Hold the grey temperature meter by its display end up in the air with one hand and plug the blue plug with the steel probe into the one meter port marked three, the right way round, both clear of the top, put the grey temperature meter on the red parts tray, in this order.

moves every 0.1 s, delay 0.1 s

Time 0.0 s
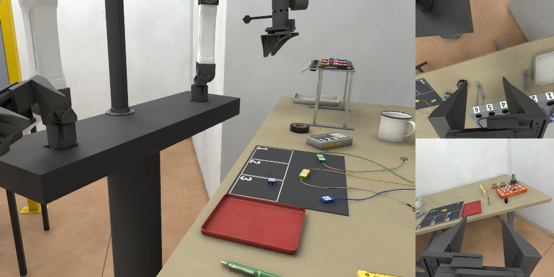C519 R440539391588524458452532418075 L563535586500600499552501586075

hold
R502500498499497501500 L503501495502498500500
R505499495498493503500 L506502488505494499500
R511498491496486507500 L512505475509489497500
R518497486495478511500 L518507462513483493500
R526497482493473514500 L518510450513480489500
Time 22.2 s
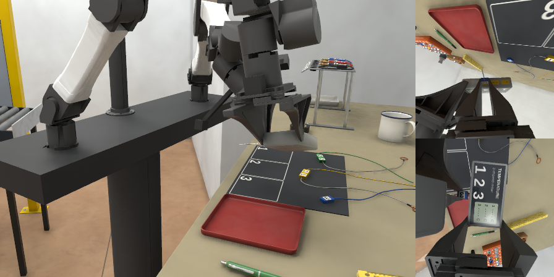C519 R540554398522597488582475448066 L539562414557556440551532579015

R507492495498500495500 L492510500502502501500
R508492496 L492510501503502501500
R508491497498500495500
R509491497
L496508503
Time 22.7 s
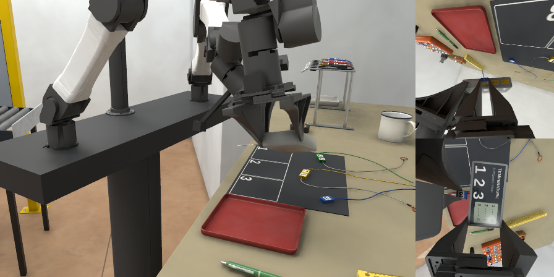C519 R540553397522596485582474449066 L537563413556556439552533578015

hold
hold
R499496505502499499500 L505500503500498499500
R489499512505497504500 L514492501496495496500
R478503518508495509500 L521485500493493494500
R468507524510494514500 L527477498491491492500
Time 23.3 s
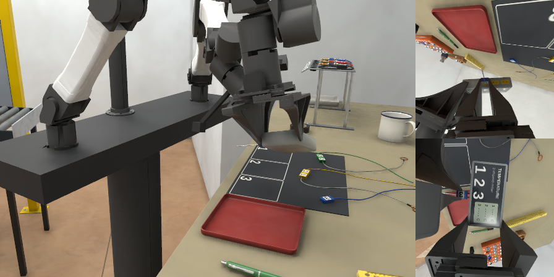C519 R539553397521597485582474449066 L538562413558554439552534578015

R459511530512492518500 L534471497488488491500
R449514535514491523500 L541463495485485489500
R438516540516489528500 L548455493482482486500
R500500500500500500500 L500500500500500500500
hold
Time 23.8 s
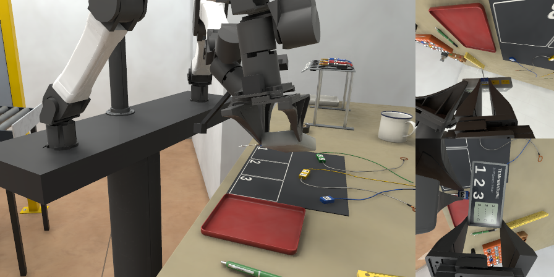C519 R539554399520597488583477448066 L540562414559552439552534579015

hold
hold
hold
R497500502 L503497500
R500497500500499499500 L500500500500498499500
R504494498499499497500 L497503501502499500500
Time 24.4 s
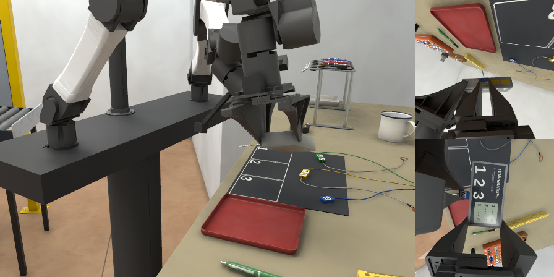C519 R539554397521597487582475448066 L539563413557553438552534578015

R509491497498499495500 L495506502503500500500
R512489495498500494500 L494508503503500500500
R512489494498500493500 L494509503503500501500
L494511504504501502500
hold
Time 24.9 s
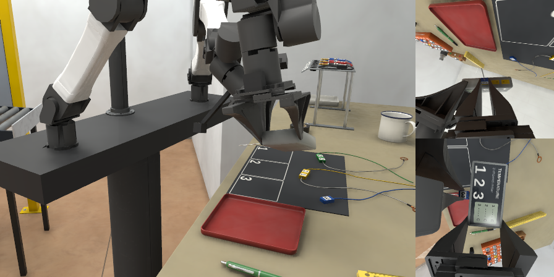C519 R540553397522596486582474450066 L538562413558553438552534578015

hold
R501496503501499499500 L502503504502499500500
R491499509504498504500 L510495502499496499500
R481503515506496508500 L518488501497494497500
R472508522509495513500 L523482500495492496500
R463512527511493517500 L530475499492490494500
R452514532513492521500 L537467497489488492500
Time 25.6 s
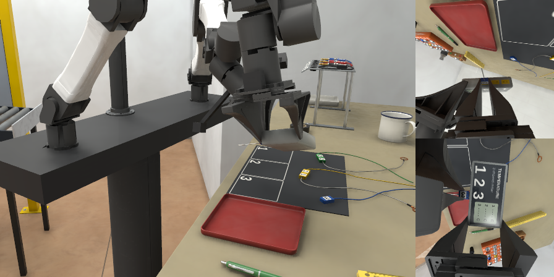C519 R539553398521597487583476450066 L539561413560552439551534579015

R442518537514490526500 L542461496486486491500
R500500500500500500500 L500500500500500500500
hold
hold
hold
